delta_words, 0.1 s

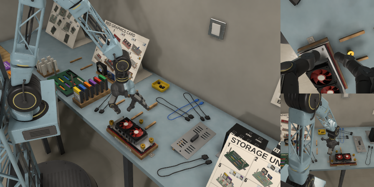R -79 882 1025, 0 100 0, 95 0 32, 31, tips 0 -28 176, 30 113 167, 0 26 178, -30 114 166. Base. Camera 983, 0 61 79, 100 0 0

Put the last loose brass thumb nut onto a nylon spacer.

R right 48 down 19 away 11 cw 9 open 1t500500500i500511491m500500500r500509492 B500500500
